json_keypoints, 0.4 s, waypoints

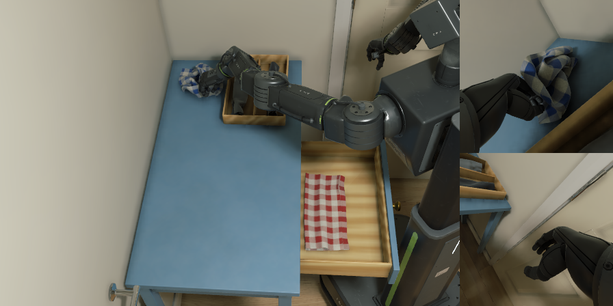R 428 -100 922, 0 0 -100, 99 -12 0, 34, tips 13 16 104, 18 62 105, 4 63 105, -10 63 102, -23 65 92. L 693 384 793, 4 6 -100, -56 -82 -7, 3, tips 13 -33 103, 17 -48 105, 3 -49 105, -10 -49 102, -23 -51 92. Base. Camera -579 772 2154, 58 -19 -79, -41 -91 -8
{"right": {"points": [427.7, -100.1, 1042.1, 401.3, -96.4, 922.0, 454.7, -103.0, 922.1], "thumb": [12.7, 16.3, 104.1], "index": [17.7, 62.5, 105.2], "middle": [3.8, 62.8, 105.4], "ring": [-10.4, 62.9, 102.3], "little": [-23.3, 64.6, 91.9]}, "left": {"points": [688.5, 377.2, 912.9, 686.8, 374.5, 792.4, 699.5, 393.3, 793.9], "thumb": [13.0, -33.2, 103.3], "index": [17.4, -48.0, 104.8], "middle": [3.4, -49.0, 105.0], "ring": [-10.5, -49.4, 102.2], "little": [-22.7, -51.1, 92.1]}, "base": [0.0, 0.0, 0.000]}

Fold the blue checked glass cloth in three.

{"right": {"points": [428.0, -99.6, 1042.1, 401.8, -96.1, 922.1, 454.7, -102.6, 922.2], "thumb": [12.8, 16.9, 104.2], "ring": [-10.4, 63.1, 102.3], "little": [-23.4, 64.2, 91.8]}, "left": {"points": [679.2, 381.6, 909.7, 673.7, 373.8, 788.8, 693.4, 402.8, 791.1], "thumb": [12.1, -22.6, 105.7], "index": [17.5, -51.5, 105.6], "middle": [3.4, -49.2, 105.1], "ring": [-10.5, -49.2, 102.3], "little": [-22.7, -51.2, 92.1]}, "base": [-0.1, 0.0, 0.000]}
